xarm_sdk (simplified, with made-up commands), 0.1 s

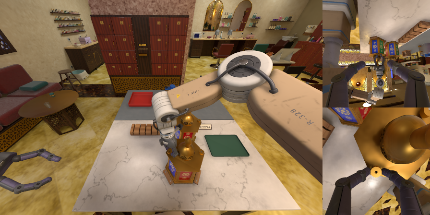R 373 -95 198, 2 -13 -99, -88 -47 4, 21, tips 0 -20 147, 0 18 147. L 304 328 320, 9 -82 -57, 99 11 0, 49, tips 0 33 146, 0 -32 147. Base. Camera 101 -9 701, 77 -12 -63, -15 -99 0
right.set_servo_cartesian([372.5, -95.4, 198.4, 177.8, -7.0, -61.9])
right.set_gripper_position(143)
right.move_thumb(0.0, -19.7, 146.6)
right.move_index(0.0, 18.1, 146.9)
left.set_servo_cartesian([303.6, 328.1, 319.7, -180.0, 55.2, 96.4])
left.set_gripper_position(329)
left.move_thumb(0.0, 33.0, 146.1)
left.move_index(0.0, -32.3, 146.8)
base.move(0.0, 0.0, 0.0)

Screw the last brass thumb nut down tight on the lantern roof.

right.set_servo_cartesian([372.1, -95.7, 198.2, 178.2, -7.7, -64.9])
right.set_gripper_position(19)
right.move_thumb(0.0, 1.1, 137.0)
right.move_index(0.0, -9.4, 132.8)
left.set_servo_cartesian([303.6, 328.0, 319.7, -180.0, 55.2, 96.4])
left.set_gripper_position(334)
left.move_thumb(0.0, 33.4, 145.6)
left.move_index(0.0, -33.4, 146.4)
